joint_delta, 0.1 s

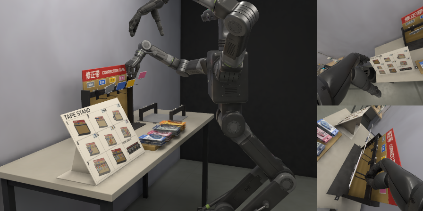R joints 72 59 -41 87 92 -85 -38, 520 -350 305, 13 -9 -99, 54 84 0, 0, tips 15 43 123, 24 49 125, 6 49 125, -10 43 56, -22 42 51. L joints 7 127 32 94 121 -83 22, 370 364 567, 0 0 -100, -100 0 0, 96, tips 15 12 123, 21 -106 124, 4 -106 125, -13 -107 122, -28 -104 102. Torso joints 289. Base. Camera 264 1736 542, 5 -98 -19, -100 -4 -1

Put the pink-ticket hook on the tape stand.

R519493476480500511488500t502511495i498495498m500494497r500500500l501499500 L500501501497502498499500 T499 B500500500
